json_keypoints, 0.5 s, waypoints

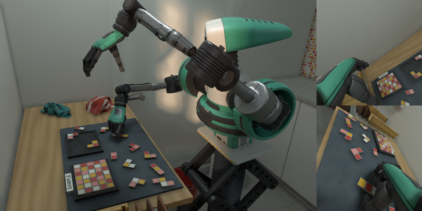R 391 -301 20, 0 0 -100, 53 85 0, 31, tips 16 15 108, 16 79 108, 6 44 74, -10 40 66, -22 39 59. L 489 -87 407, 0 0 -100, -100 0 0, 96, tips 15 12 123, 21 -106 124, 4 -106 125, -13 -107 122, -28 -104 102. Base. Camera 652 770 648, -36 -85 -39, -92 38 2
{"right": {"points": [391.2, -301.5, 140.2, 377.0, -323.2, 20.2, 404.2, -279.6, 20.1], "thumb": [16.0, 14.9, 108.3], "index": [15.7, 78.9, 108.3], "middle": [6.3, 43.6, 74.3], "ring": [-9.6, 40.2, 65.6], "little": [-21.6, 39.1, 59.1]}, "left": {"points": [489.6, -87.1, 527.3, 431.3, -87.1, 407.4, 547.2, -86.9, 407.2], "thumb": [15.1, 12.0, 123.1], "index": [21.1, -105.7, 124.2], "middle": [4.0, -106.2, 125.3], "ring": [-12.5, -106.9, 121.5], "little": [-28.1, -104.4, 102.2]}, "base": [0.0, 0.0, 0.000]}

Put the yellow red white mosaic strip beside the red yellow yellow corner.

{"right": {"points": [390.4, -302.8, 133.8, 379.5, -320.7, 14.0, 400.3, -286.9, 13.6], "thumb": [16.7, 22.6, 106.2], "index": [16.5, 69.7, 107.5], "middle": [6.3, 43.3, 74.5], "ring": [-9.6, 40.2, 65.8], "little": [-21.2, 39.2, 59.0]}, "left": {"points": [489.7, -87.2, 527.2, 431.4, -87.2, 407.3, 547.4, -87.0, 407.0]}, "base": [-0.1, 0.1, 0.000]}
